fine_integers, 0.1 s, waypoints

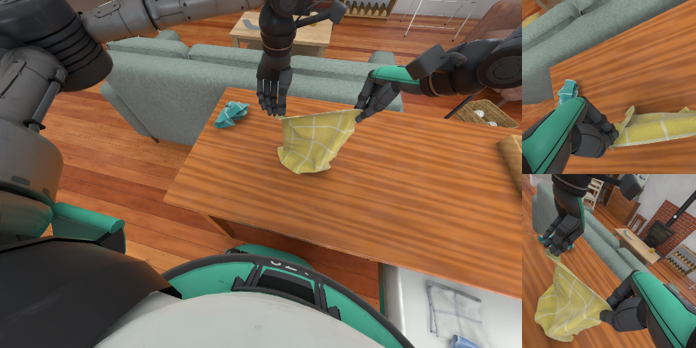R 485 -109 985, -1 19 -98, 88 46 8, 0, tips 15 38 125, 17 51 125, 5 47 126, -13 47 122, -28 49 109. L 484 74 960, -52 -16 -84, -79 -29 55, 0, tips 13 -46 122, 22 -47 124, 2 -51 127, -13 -47 122, -28 -49 109. Base. Head 15 54. Camera 122 19 1277, 46 15 -87, 26 -97 -3
48511,-10947,98466,-15570,-25972,-2358,0,1474,3809,12539,1695,5061,12542,490,4704,12576,-1298,4682,12168,-2792,4897,10927,48351,7350,95970,21581,-15218,-4775,0,1302,-4601,12214,2213,-4672,12449,241,-5097,12688,-1268,-4689,12176,-2762,-4902,10869,0,0,0,2627,9423

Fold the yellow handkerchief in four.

49941,-12900,97964,-15498,-25765,-1766,0,1676,6092,11665,1932,3622,11964,414,4211,12322,-1299,4677,12169,-2794,4892,10927,49795,5422,95741,21739,-15218,-4570,0,1659,-5881,11666,2007,-3768,12010,418,-4272,12235,-1267,-4683,12176,-2756,-4988,10967,-28,28,-1,2491,9441
